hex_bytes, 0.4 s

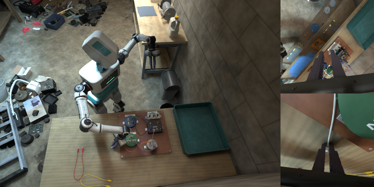R -160 1392 283, -43 85 -29, 55 0 -83, 11. L 184 1091 941, 13 82 -56, 81 -41 -41, 20. Base. Camera 1411, 5 86 52, 100 -6 0

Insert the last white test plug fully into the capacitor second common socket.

5C38134E27D2A8D8D2FFB800800800800800800D7C800800800
